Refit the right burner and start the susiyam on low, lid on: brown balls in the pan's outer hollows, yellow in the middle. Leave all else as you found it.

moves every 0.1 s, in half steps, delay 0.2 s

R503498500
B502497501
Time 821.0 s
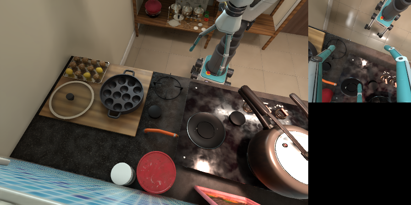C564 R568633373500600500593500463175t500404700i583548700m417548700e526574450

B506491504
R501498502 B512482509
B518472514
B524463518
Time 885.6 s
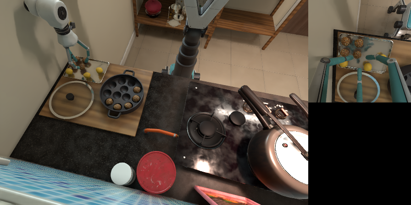C564 R404671393495600501583504444047t500470699i526515699m474515699e425599480

hold
hold
R503496500
hold
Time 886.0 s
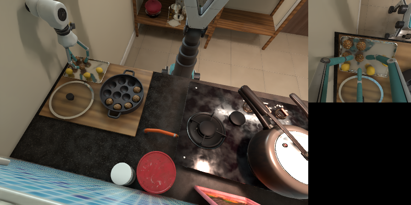C564 R402674395495600501582505443047t500470699i526515699m474515699e425599482

hold
hold
R503496500
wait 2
R503496500500504500500
R503496500500510500500
R503496500498520501500
R503498500497528500500
R501498502497532500500
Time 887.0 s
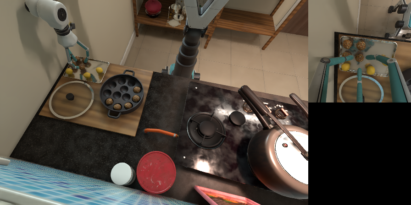C564 R402673394495600501581505441047t500470699i526515699m474515699e425599481

R501498502497532500500
R501498502500524500500
R503496500500518500500
hold
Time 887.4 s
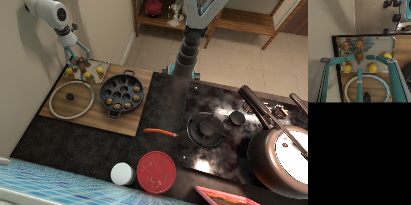C564 R402674394495600501569504428047t500470699i526515699m474515699e425599481

hold
hold
hold
R502506503
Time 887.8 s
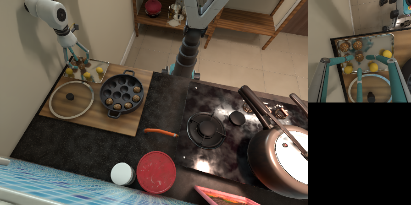C564 R402673394495600501565504424047t500470699i526515699m474515699e425599481

R502516503
R501528504
R500536503498500501500
R500534503
R501526502t500502500i498499500m502499500
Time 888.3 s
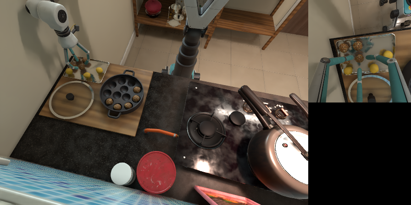C564 R402676394495600501565504424047t500470699i526515699m474515699e425599481

R501516502t500504500i496498500m504498500
Rt500504500i496498500m504498500
Rt500504500i496498500m504498500
Rt500504500i496498500m504498500
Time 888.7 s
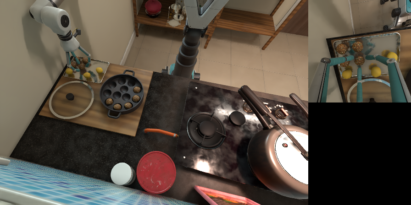C564 R402681394495600501565504424041t500473699i523513699m477513699e425599481

Rt500504500i496498500m504498500
Rt500504500i496497500m504498500
Rt500499500i501500500m500499500
Rt500504499i495497498m505497498
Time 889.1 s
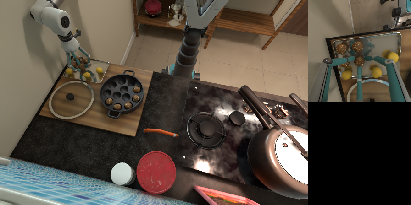C564 R402682394495600501565504424032t500478700i519512700m481511700e425599481

Rt500506498i493495497m507496497
Rt500505498i494496498m505497498
Rt500504499i495497499m504498499
hold
R502498503t500503500
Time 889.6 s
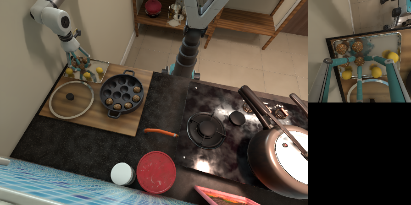C564 R402682394495600501565504424030t500478699i519511699m482510699e425599481

hold
hold
hold
R504480502
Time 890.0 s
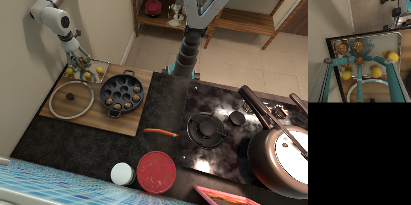C564 R402682394495600501565504424030t500478699i519511699m482510699e425599481

R507460503
R516432498500498500500
R533418491500494500500
R564428476502488499500
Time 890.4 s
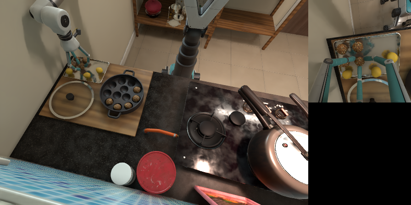C564 R402680395495600501565504424030t500478699i518511699m482510699e425599481

R594450463500480497500
R620476451500472497500
R634490446502468496500t500504499
R641494446502468496500
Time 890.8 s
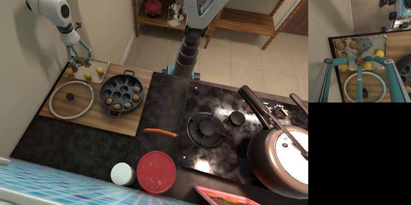C564 R412668390495600501570504429030t500478699i518511699m482510699e425599478

R643496445501468494500i495496499m504497499
R643496445499468496500m505497499
R641498446499468496500t500504499
R636504450499468496500e498512418
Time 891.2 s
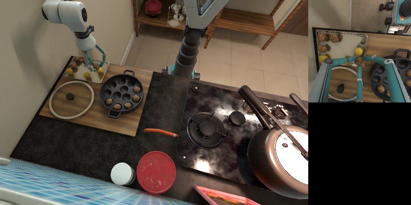C564 R434668381497600501582503443029t500478699i518511699m482510699e423601467

R624514453499472496500t500505499i495496498e504510419
R595534464499478496500e505508435
R564552476500486497500
R535558490
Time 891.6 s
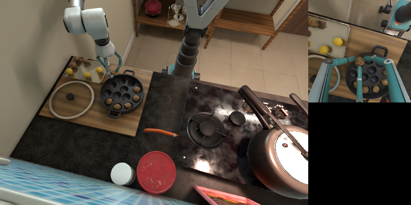C564 R455669373499600500590501457029t500479699i518511699m483510699e423602453

R515550497t500503499i496497499m504498499
R506532501t500501500i499499500m501499500
R504516502t500499500i501500500m499500500
Rt500499500i501501500m499501500
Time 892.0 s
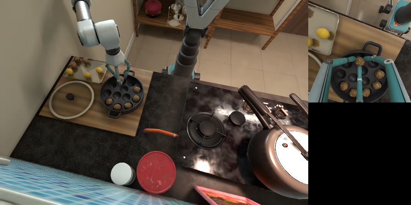C564 R461678370500600501592500461029t500479699i518511699m483510699e424604450

Rt500498500i502501500m498501500
Rt500497500i503502500m497502500
Rm497502500
Rt500498500
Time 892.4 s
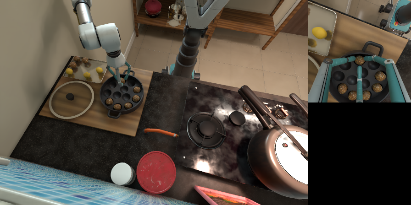C564 R461680370500600500592500461033t500477699i520512700m481511699e424604450

Rm498501500
R501490502
R501476502
R493458507
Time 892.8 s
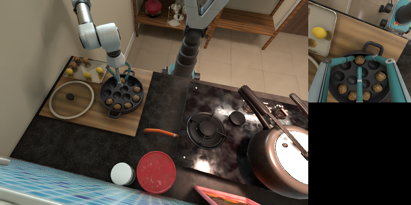C564 R461679370500600500592500461039t500474699i522513699m478513699e424604450

R478446518498502501500
R454448532500504503500t500496500i504502500m497502500
R426464551500508503500
R403480564501510502500m498501500
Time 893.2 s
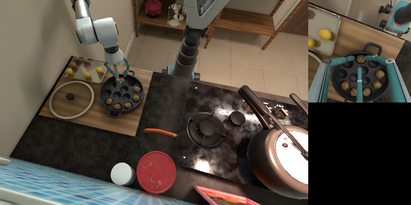C564 R459674371500600500592500461040t500474699i522513700m477513699e424603452

R391492571501512502500
R387496576501512504500
R387496576501512504500
R387496576501512504500
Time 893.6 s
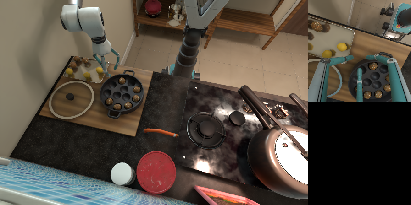C564 R444671381499600500590501456047t500470699i526515700m475515699e423601465

R386496574501514504500e514494581
R387498573501514504500e516494577
R389498572501512504500
R398500568501512504500
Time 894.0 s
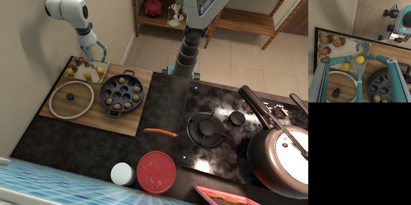C564 R423670394497600501586503449047t500470699i526515700m475515699e426599483

R414502559501510504500
R436506545
R461514528500504503500
R482516516
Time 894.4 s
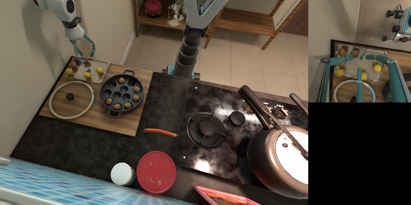C564 R409671404495600501583504444047t500470699i526515700m475515699e428598490

R495512506
hold
hold
hold
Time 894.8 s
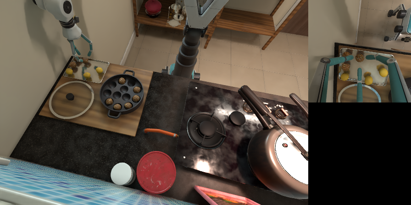C564 R405674406495600501582505443047t500470699i526515700m475515699e428597493

R503514500
R501530502
R501540502
R500540500t500503500i497498500m502499500
R501528502t500505500i496497500m504497500
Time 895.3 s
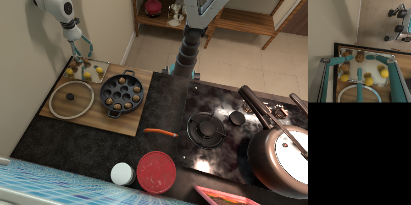C564 R405676406495600501582505443047t500470699i526515700m475515699e428597493

R501516502t500505500i496497500m504497500
Rt500505500i496498500m504498500
Rt500505500i495498500m504498500
Rt500505500i495498500m504498500
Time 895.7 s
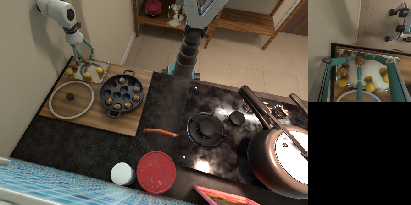C564 R404682406495600501582505443037t500476699i522512700m479512699e428597492

Rt500500499i500499500m504498500
Rt500504498i495497498m505497498
Rt500506498i492495497m507496497
Rt500505499i494497498m504498498
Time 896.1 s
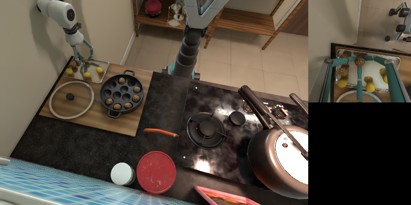C564 R404682406495600501582505443032t500478700i520512700m481511700e428597492

hold
R503486500t500503500
R506470501m505497499e500508500
R509446499500498500500
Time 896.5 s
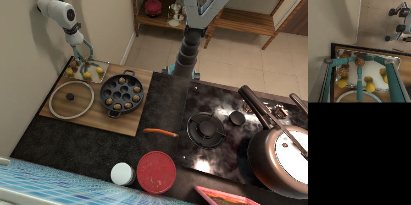C564 R404682406495600501582505443030t500479699i519511699m481511699e428597492

R515424497500496500500
R525422490500488500500
R540438481502476499500
R558464471502464499500
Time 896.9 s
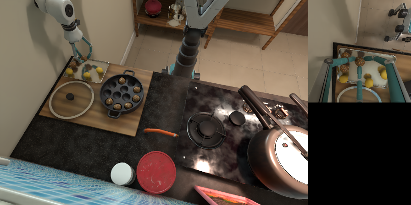C564 R405674406495600501583505444030t500479699i519511699m482510699e428597493

R569482463503456498500
R575492461502450496500
R579496459502448496500
R579498459500448497500
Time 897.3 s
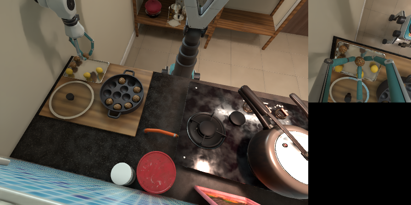C564 R412668402495600501591505458030t500479699i519511699m482510699e427597490

R580498458500448497500
R581496459500448497500
R581496459500448497500
R580496460500448497500t500504499i496496499m503498499
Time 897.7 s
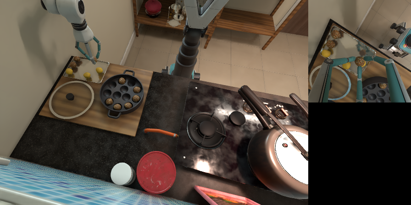C564 R426668394497600501599504490030t500479699i518511699m482510699e425598481

R579498459500448497500
R579498459500448497500
R580498458500448497500
R580496458502448499500
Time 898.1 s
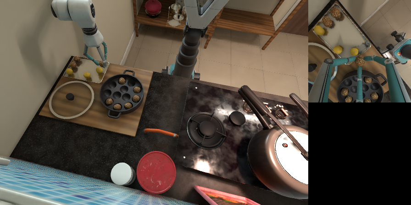C564 R437668388498600500599502515029t500479699i519511699m482510699e424599475

R580496458502448499500
R580496458500448497500
R580498460500448497500
R580498460499448498500e502504434
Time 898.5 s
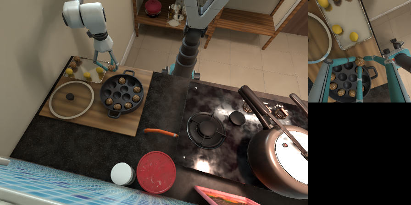C564 R451668380499600501588501547029t500479699i519510699m482510699e423602461

R579498459499448498500
R577500460499452498500
R570504465499456498500
R558522471499464498500
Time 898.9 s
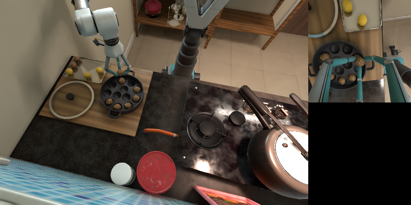C564 R464668372500600500571500570029t500479699i519510699m482510699e424603449

R542544480499472498500
R528558487499482498500
R514556495
R507542500500496500500t500502499i498498499m502499499
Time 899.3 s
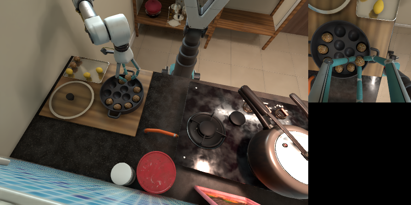C564 R472671368500600500557500582029t500479699i519510699m482510699e425604443

R504524502t500499500i500500501m500500501
Ri501501500m499500500
Rt500498500i501501500m499501500
Rt500498500i502501499m498501499
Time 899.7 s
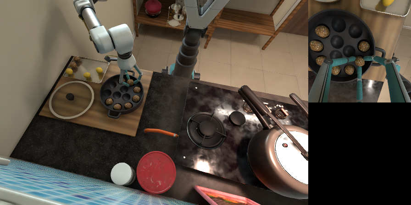C564 R474679367501600500553499585031t500478699i519511700m482510699e425606441

Rt500497500i502501500m497502500
Ri502501500
hold
R503494500
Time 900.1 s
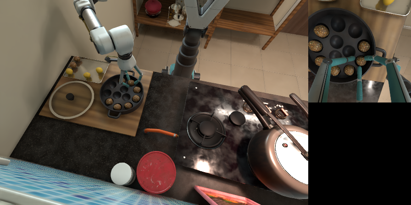C564 R474679367501600500553499585036t500476699i521512699m479512699e425606441

R501482502
R498468501t500497500i503502500m497502500
R485452510500504503500t500496500m496502500
R466446522501508504500
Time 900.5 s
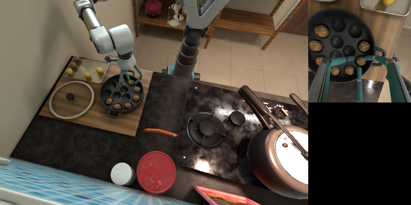C564 R474678367501600500553499585038t500474699i522513699m478513699e425606441

R436456538502512506500i501501500
R410472549502516506500
R391488558501518509500
R383496564501520509500
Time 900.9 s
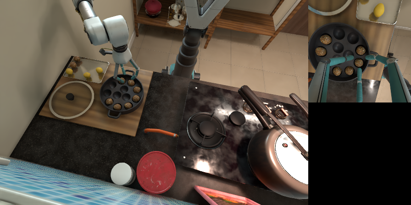C564 R467671370498600500557500582046t500471699i525515699m474514699e424604445

R382498565501522512500
R382498565500522510500
R382496565501522512500
R380496563501522512500
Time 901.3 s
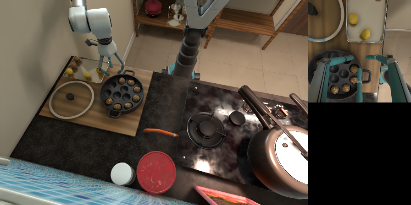C564 R445671382493600502567503574046t500471699i525515699m474514699e423601465

R380496563501520512500
R380498563500520510500e511494573
R382498565498520511500
R382498565498522511500
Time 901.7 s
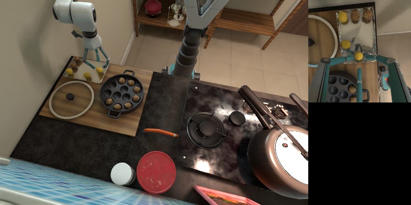C564 R425670392488599503575507566046t500471699i525515699m474514699e425599478

R383498564498522511500
R386498561498520511500
R399500555500518510500
R418504546499514508500
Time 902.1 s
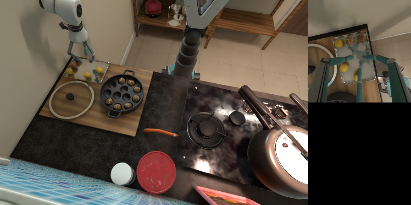C564 R408671401484599504581511557046t500471699i525515699m474514699e426598486

R443512531499510506500
R467518519
R487516509
hold
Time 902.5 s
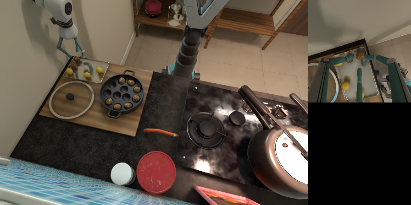C564 R394672408480598504585515551046t500471699i525515699m474514699e428597492

hold
hold
hold
R500512500
R498528501e497510492
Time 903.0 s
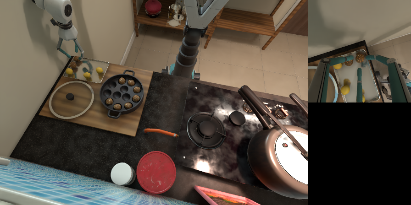C564 R393674408480598505585515550046t500471699i525515699m474514699e428596492

R496538501
R496538501t500503500i498498500m502499500
R498526501t500505500i496497500m504498500
R501516502t500505500m504498500
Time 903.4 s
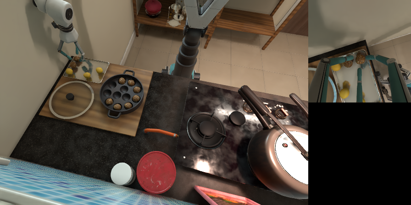C564 R392678408480598505585515550046t500471699i525515699m474514699e428597492

Rt500505500i496498500m504498500
Rt500505500i496498500m504498500
Rt500505500i496498500m504498500
Rt500499500i500501500m504498500
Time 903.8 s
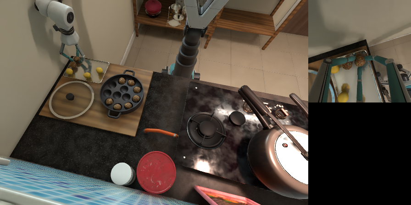C564 R392682408480598505585515550033t500478700i520512700m480511699e428598491

Rt500501500i498499500m501499500
Rt500506498i493495498m505497498
Ri493496498m504498498
hold
R504488502t500504499m504497499
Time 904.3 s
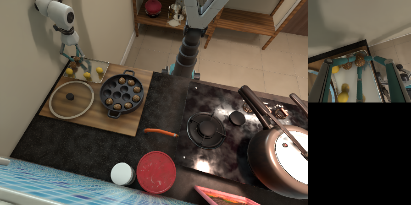C564 R392682408480598505585515550030t500479699i520511700m482511699e428598491

R507472500
R517448496i495496498
R528422487500498500500
R546420468500492497500
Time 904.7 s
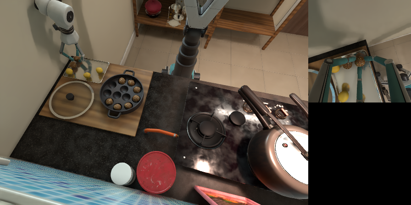C564 R392680408480598504585515550030t500480699i519512700m482510699e428597492

R566438441501486494500
R583464416501480492500
R596482400502476489500
R598492393501474487500
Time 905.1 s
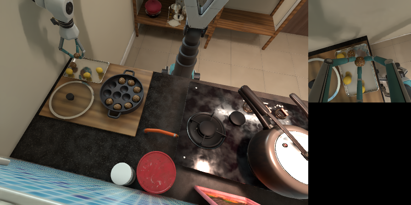C564 R400669402481598504583514554030t500480699i519512699m482510699e427597489

R600496392502472486500
R600496392501472487500i496495499m504498499
R601496391501472487500
R601496391499472488500
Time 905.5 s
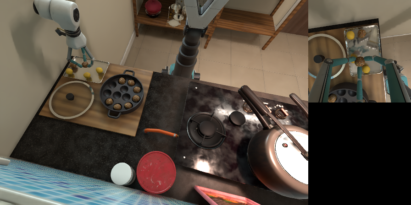C564 R415668385488599502575508566030t500480699i519512699m482510699e424599474

R601496391498472487500
R598502396498472487500
R592508402497474490500e512512400
R577524418497478492500e514510416
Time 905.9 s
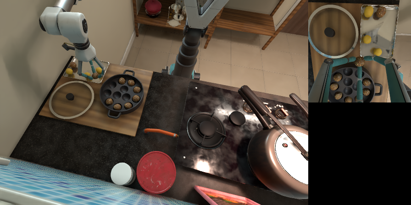C564 R432668366494600501564503577029t500480699i520511700m483511699e423602456

R557544442498484494500
R534554466
R518554487
R508540497t500502499i497498499m502499499
